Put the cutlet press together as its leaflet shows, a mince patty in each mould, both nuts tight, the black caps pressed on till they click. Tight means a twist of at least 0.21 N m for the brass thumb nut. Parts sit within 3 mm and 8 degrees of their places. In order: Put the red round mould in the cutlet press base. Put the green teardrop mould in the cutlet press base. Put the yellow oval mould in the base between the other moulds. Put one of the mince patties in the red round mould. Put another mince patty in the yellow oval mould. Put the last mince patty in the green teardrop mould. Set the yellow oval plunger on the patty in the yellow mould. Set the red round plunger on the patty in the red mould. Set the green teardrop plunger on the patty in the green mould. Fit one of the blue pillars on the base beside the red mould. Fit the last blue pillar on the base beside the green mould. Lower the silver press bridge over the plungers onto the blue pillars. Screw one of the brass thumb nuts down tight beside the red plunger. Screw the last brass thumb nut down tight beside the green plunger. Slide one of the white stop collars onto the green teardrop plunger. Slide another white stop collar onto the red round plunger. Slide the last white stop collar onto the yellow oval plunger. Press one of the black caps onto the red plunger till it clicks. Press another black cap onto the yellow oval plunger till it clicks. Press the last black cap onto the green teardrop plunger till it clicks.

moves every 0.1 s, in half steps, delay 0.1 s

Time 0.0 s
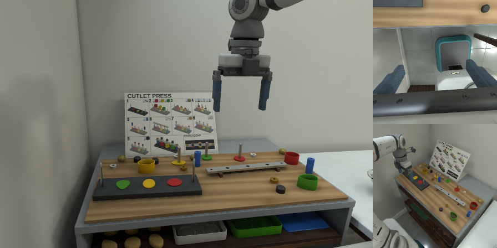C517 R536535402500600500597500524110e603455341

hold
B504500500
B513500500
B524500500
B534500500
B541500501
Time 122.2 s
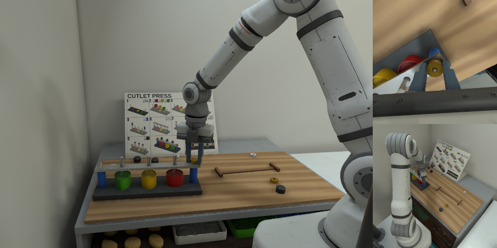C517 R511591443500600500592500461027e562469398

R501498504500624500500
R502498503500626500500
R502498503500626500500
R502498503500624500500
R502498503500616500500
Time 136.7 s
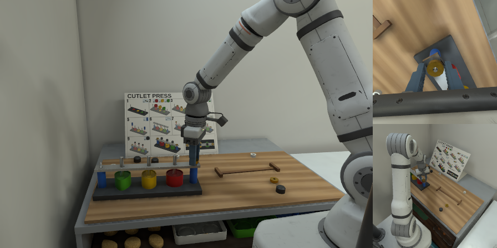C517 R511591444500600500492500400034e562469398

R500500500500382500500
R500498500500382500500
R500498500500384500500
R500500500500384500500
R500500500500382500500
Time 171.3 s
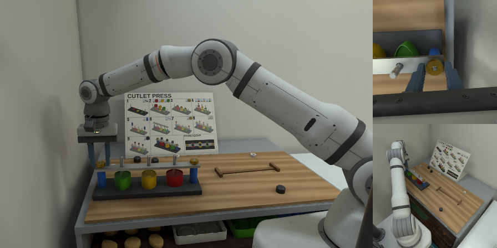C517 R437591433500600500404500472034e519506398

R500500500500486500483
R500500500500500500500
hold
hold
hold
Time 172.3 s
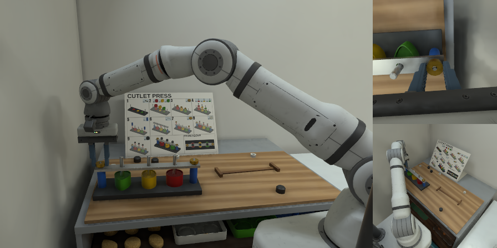C517 R437591433500600500400500492028e519505398

R500498500500616500500
R499498498500616500500
R497498500500618500500
R498498501500618500500
R498498501500618500500
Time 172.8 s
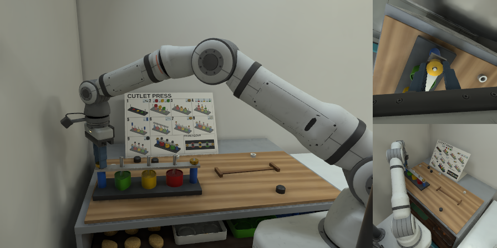C517 R437591433500600500444500583027e519505398

R498498501500616500500
R497498502498616501500
R497498502498618501500
R497498502500618500500
R497498502500618500500
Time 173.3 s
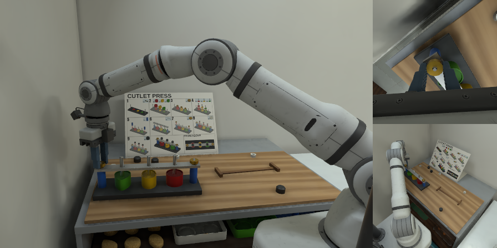C517 R437591432501600500544500590027e519505398

R498498504501618502500
R498498504501616502500
R498498504501616502500
R498498504501618502500
R499498506501592502500
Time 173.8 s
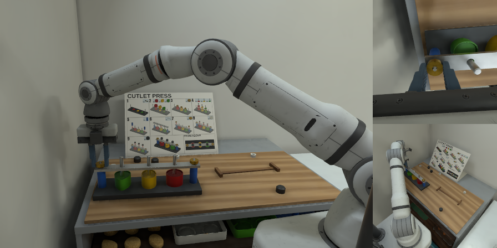C517 R437591432501600499600499506027e519506398

R499498506501548502500
hold
hold
hold
R501498504500498500510
R501498504500498500507
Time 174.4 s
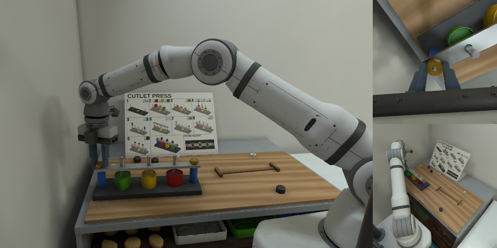C517 R437591432500600499597499474027e519506398

hold
R500498503
R500500500503474500500
R500500500501430502500
R500498500500396500500
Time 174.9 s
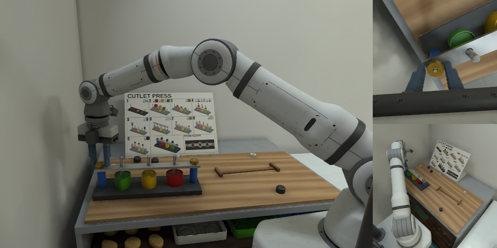C517 R437591433500600500599500487034e519505398

R500498500500384500500
R499500498500384500500
R502500499500384500500
R500500500502382499500
R500500500502382499500
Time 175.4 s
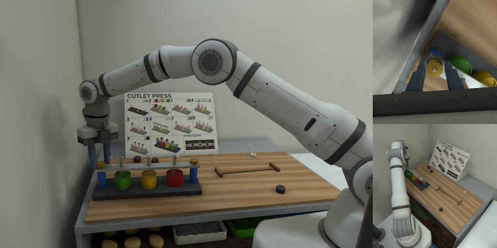C517 R437591433500600500562500579034e519505398

R500500500500384500500
R500500500500384500500
R500498500500382500500
R500500500500382500500
R502500499500384500500
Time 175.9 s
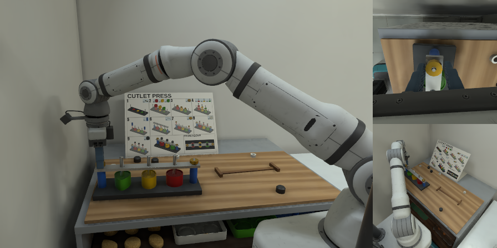C517 R437591433500600500461500592034e519506398

R500500500500384500500
R500498500500382500500
R500500500500382500500
R500500500501384502500
R500500500501384502500
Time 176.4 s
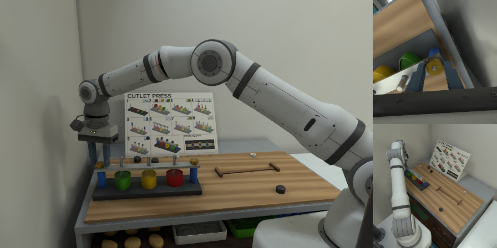C517 R437591433501600500401501512034e519506398

R502498499500408500500
R500498500500452500500
R500500500500488500484
R500500500500500500500
hold
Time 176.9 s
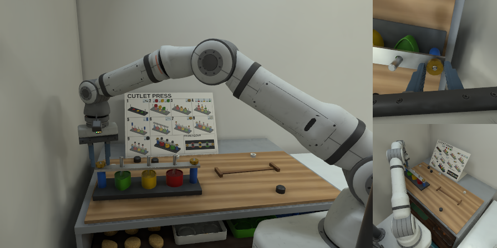C517 R437591433500600500408500461029e519506398

hold
R500500500500526500500
R500500500500570500500
R500500500500604500500
R500500500500616500500
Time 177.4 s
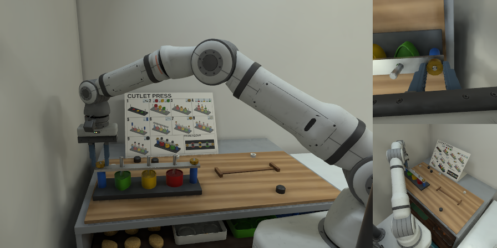C517 R437591433500600500400500502028e519506398

R500500500500618500500
R499500498500616500500
R497500500500616500500
R498498501500618500500
R498498501500618500500
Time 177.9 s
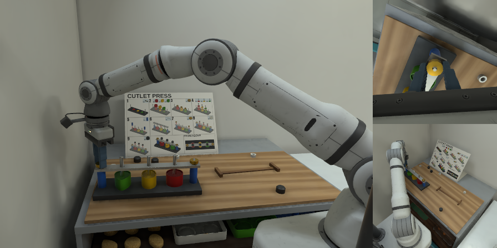C517 R437591433501600500444501583027e519506398

R498498501500618500500
R498498501500616500500
R498498501500616500500
R497498502500618500500
R498498504500618500500
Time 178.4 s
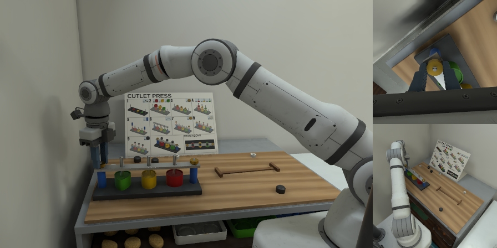C517 R437591432501600500544500590027e519506398

R498498504501618502500
R498498504501616502500
R498498504501616502500
R498498504501618502500
R500498503500592500500
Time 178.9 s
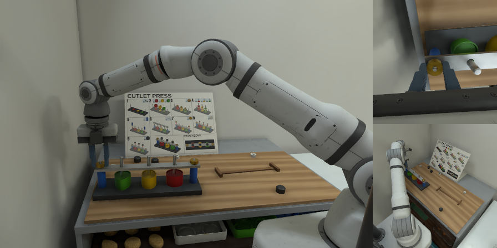C517 R437591432501600499600500506027e519506398

R500498503500548500500
hold
hold
hold
R500498503500498500510
R500498503500498500507
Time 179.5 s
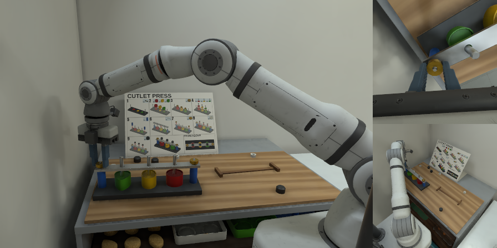C517 R437591432500600499597499474027e519506398

hold
hold
R500500500500474500500
R500500500501428502500
R500500500501392502500
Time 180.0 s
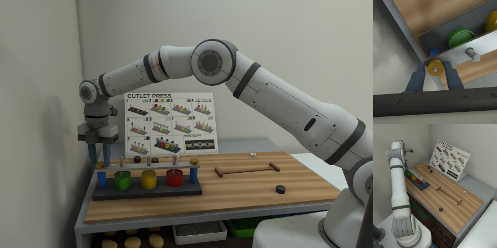C517 R437591433500600499599500487034e519506398

R502498499502380499500
R500498500502380499500
R500500500500380500500
R500500500500380500500
R500500500500378500500
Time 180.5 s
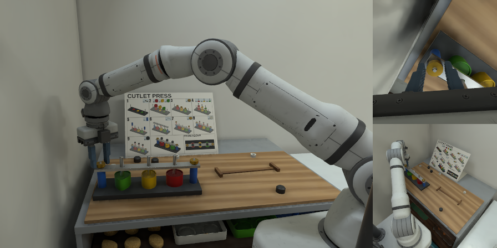C517 R437591433500600500559500581034e519505398

R500500500500378500500
R500500500500380500500
R500498500500380500500
R500498500500380500500
R502500499501380502500
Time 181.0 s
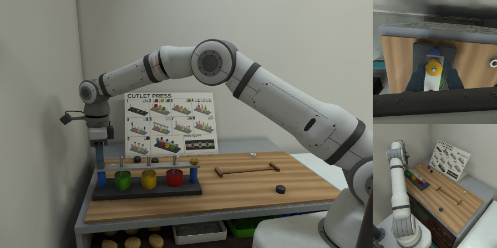C517 R436591433500600499455501589034e519506398

R503500500501378502500
R500500500502378499500
R500500500502380499500
R500500500500380500500
R500498500500380500500
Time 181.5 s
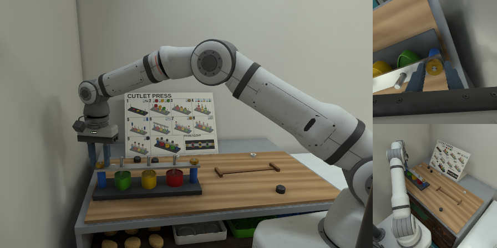C517 R437591433501600500400501502034e519506398

R500498500500404500500
R499500498500450500500
R500500500500486500483
hold
hold
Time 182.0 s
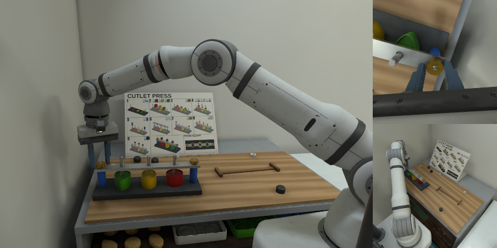C517 R437591433501600500414501449033e519506398

hold
hold
hold
R502500499500522500500
R502500499500562500500
R500500500500590500500
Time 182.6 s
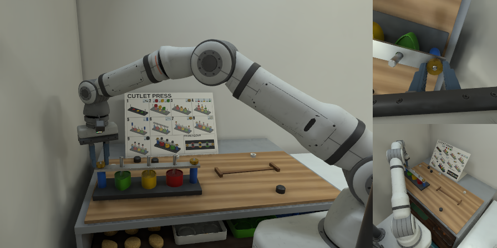C517 R437591433501600500411501454027e519506398

R500500500500600500500
R500500500500600500500
R499500498500600500500
R499500498501600502500
R497500500501600502500
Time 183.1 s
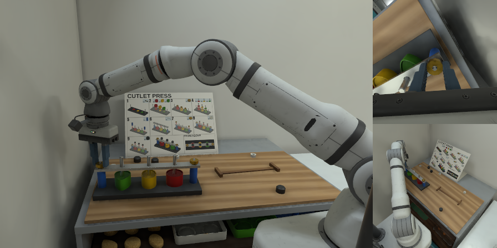C517 R437591433501600500407501538027e519506398

R497500500500600500500
R497500500500600500500
R497498500501580502500
R496498501501542502500
hold
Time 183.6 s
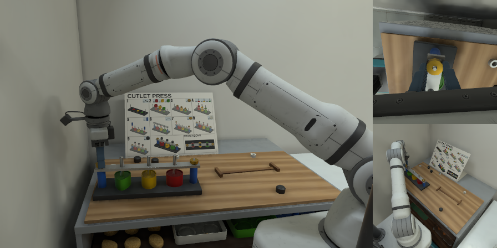C517 R437591433501600500471500596027e519505398

hold
R496498501501532502500
R496498501501566502500
R497498502501582502500
R497498502501584502500
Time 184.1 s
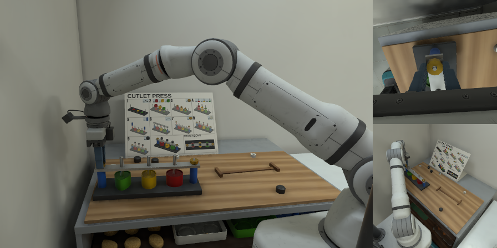C517 R437591432501600500495500600027e519505398

R497498502501586502500
R497498502500582500500
R500498503500554500500
hold
hold
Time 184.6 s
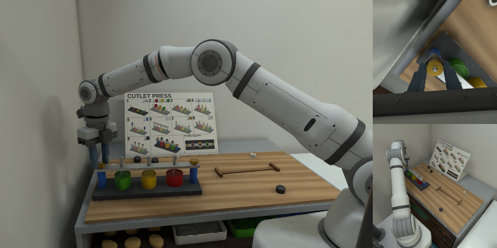C517 R437591433501600500557500582029e519506398

hold
R501500502500502500512
hold
R501500502500500500500
hold
hold
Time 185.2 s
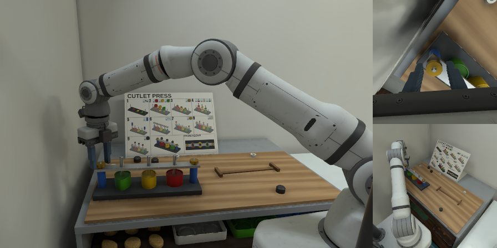C517 R437591433500600500559500581041e519506398

hold
R500488500
R500470500
R500454516502498503500
R497450545504496505500
R496468579506494508500
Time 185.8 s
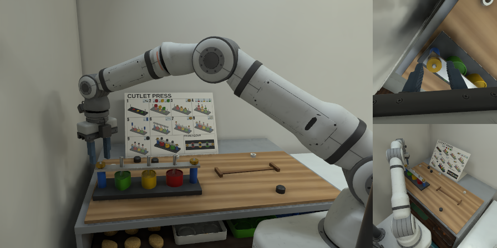C517 R437586434500600500558500581041e520504398

R493504607507492512500
R493534617508490514500
R491552619510490515500
R490560607508490514500
R492566593507490512500
